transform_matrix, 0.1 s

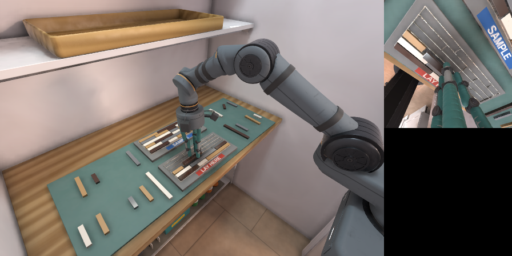R 625 50 59, -16 -3 -99, 99 -3 -16, 24. Camera 256 472 612, 54 -58 -61, -71 -70 4
matrix: 0.027 0.987 -0.156 0.625 0.999 -0.031 -0.027 0.050 -0.032 -0.155 -0.987 0.059; gripper: 0.024

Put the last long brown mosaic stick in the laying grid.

matrix: 0.028 0.987 -0.157 0.623 0.999 -0.032 -0.027 0.050 -0.031 -0.156 -0.987 0.051; gripper: 0.019
